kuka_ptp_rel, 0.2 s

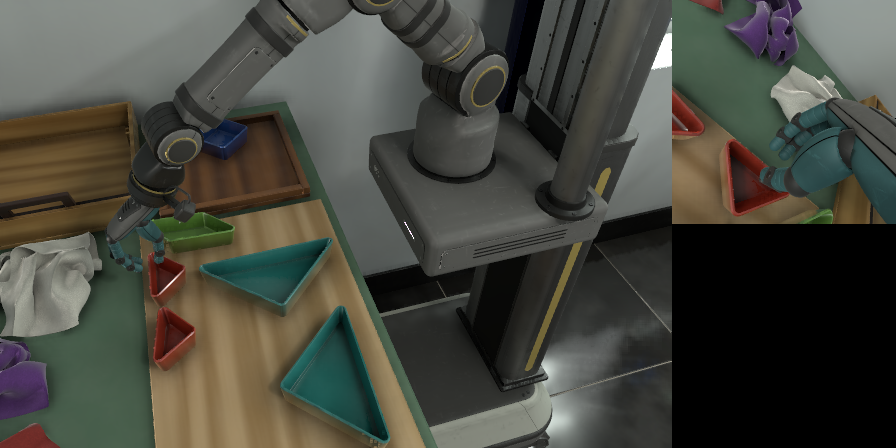R joints -15 37 -7 92 -6 24 18, 577 81 858, -15 0 -99, 99 -6 -15, 17, tips 13 24 104, 20 54 105, 5 54 105. Torso joints 516. Base. Camera 473 723 1486, -20 -70 -69, -96 28 0

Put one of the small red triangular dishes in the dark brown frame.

PTP_REL {A1 0.40, A2 0.50, A3 0.76, A4 -0.35, A5 0.16, A6 -0.36, A7 -0.98}
GRIP(17.7)
